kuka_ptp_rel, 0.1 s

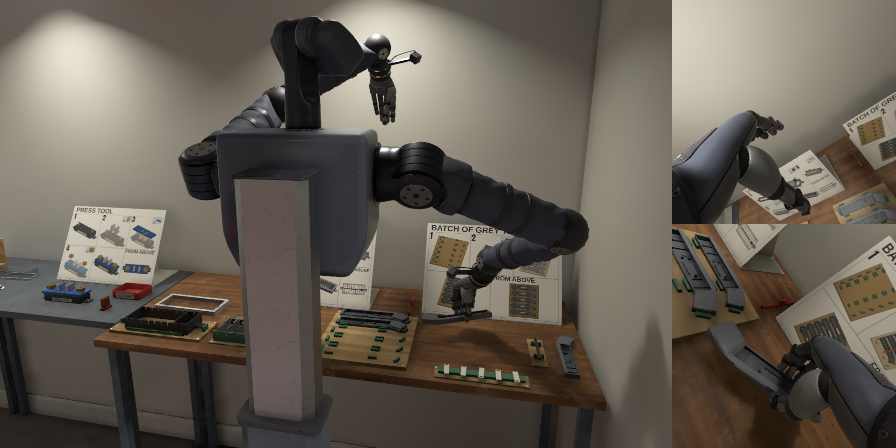R joints 37 64 -71 93 61 -25 4, 495 -323 69, 0 -1 -100, 87 50 0, 31, tips 16 24 124, 21 70 125, 4 70 125, -12 68 121, -27 68 109. L joints 112 -6 -70 52 64 -97 54, 614 -82 616, 0 0 -100, -100 0 0, 96, tips 15 12 123, 21 -106 124, 4 -106 125, -13 -107 122, -28 -104 102. Torso joints 841. Base. Camera -929 -317 705, 94 24 -25, 25 -97 -2

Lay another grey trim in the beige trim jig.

R: PTP_REL {A1 1.39, A2 -1.23, A3 -0.89, A4 -1.06, A5 9.56, A6 -2.04, A7 -13.80}
R: GRIP(16.2)
L: PTP_REL {A1 -0.01, A2 0.04, A3 0.01, A4 0.07, A5 0.01, A6 -0.02, A7 0.02}
